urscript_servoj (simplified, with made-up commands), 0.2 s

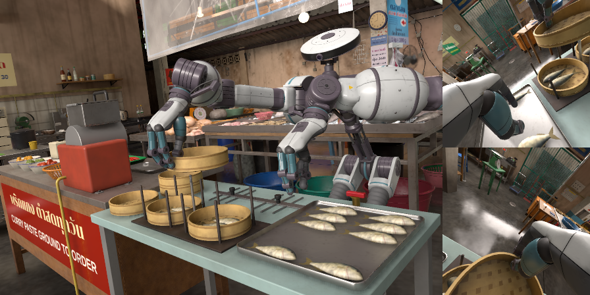R joints 135 11 -89 50 71 -69 42, 1046 -4 213, 0 0 -100, 100 -1 0, 0, tips 22 48 153, 29 66 154, 6 66 155. L joints 125 53 -83 101 60 -70 51, 859 253 127, 5 2 -100, -100 1 -5, 20, tips 21 -30 153, 22 -87 155, 9 -54 92. Torso joints 289. Base. Camera 1598 749 379, -69 -71 -15, -70 71 -11
right: servoj([2.3495, 0.1988, -1.5461, 0.8675, 1.2365, -1.2107, 0.7326])
right: rq_move(255)
right: set_thumb([0.022, 0.048, 0.153])
right: set_index([0.029, 0.066, 0.154])
right: set_middle([0.006, 0.066, 0.155])
left: servoj([2.1846, 0.9284, -1.4570, 1.7647, 1.0478, -1.2255, 0.8846])
left: rq_move(213)
left: set_thumb([0.021, -0.030, 0.153])
left: set_index([0.022, -0.087, 0.155])
left: set_middle([0.009, -0.054, 0.092])
set_torso([0.289])
set_base([0.000, 0.000, 0.0000])

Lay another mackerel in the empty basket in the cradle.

right: servoj([2.3291, 0.1174, -1.5601, 0.8157, 1.2178, -1.1950, 0.7709])
right: set_thumb([0.024, 0.072, 0.143])
right: set_index([0.029, 0.051, 0.147])
right: set_middle([0.006, 0.057, 0.150])
left: servoj([2.1558, 1.0196, -1.4634, 1.7698, 1.0802, -1.1575, 0.8079])
left: rq_move(212)
left: set_index([0.022, -0.086, 0.155])
left: set_middle([0.009, -0.054, 0.093])
set_torso([0.292])
set_base([0.000, 0.000, -0.0003])
